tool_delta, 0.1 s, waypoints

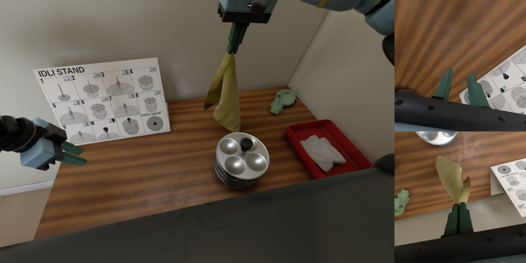R 96 203 433, -11 99 11, -98 -9 -20, 2. L -331 388 201, 21 97 16, -58 -1 81, 29. Base. Camera 562, 0 80 60, 100 0 0

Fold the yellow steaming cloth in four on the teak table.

R516558488503498501498 L500499501 B500499500
